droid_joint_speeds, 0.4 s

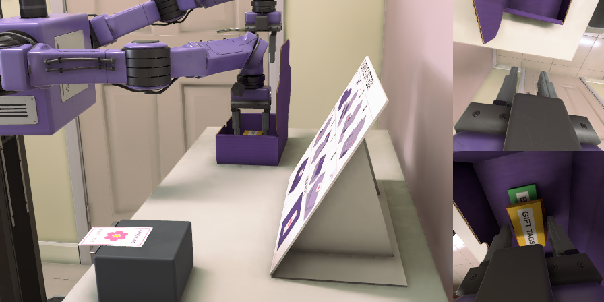R joints 89 4 88 63 -56 -107 11, 555 39 822, 0 0 -100, 99 -14 0, 63. L joints 110 37 84 72 -32 -126 -18, 587 232 987, -1 0 -100, -99 13 1, 37. Torso joints 630. Base. Camera 591 -1302 1198, -7 95 -30, 100 7 -3

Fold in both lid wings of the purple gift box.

[0.17, 0.01, 0.01, 0.01, 0.21, -0.14, 0.07, 0.33, -0.09, -0.86, -0.03, -1.34, 0.08, -0.17, -0.38, 0.61, 0.000, 0.000, 0.000, 0.000]
